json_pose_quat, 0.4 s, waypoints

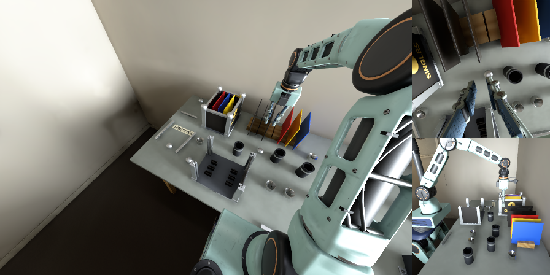R 563 114 216, 0 0 -100, 1 -100 0, 24. Base. Head 28 52. Camera -13 170 698, 54 29 -79, 47 -88 0
{"arm": {"position": [0.563, 0.114, 0.216], "rotation": [0.002, -1.000, -0.005, -0.002], "gripper": 0.024}, "base": [0.000, 0.000, 0.000], "head": [0.488, 0.908]}

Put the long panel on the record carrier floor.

{"arm": {"position": [0.702, 0.107, 0.196], "rotation": [-0.006, -1.000, -0.005, -0.003]}}
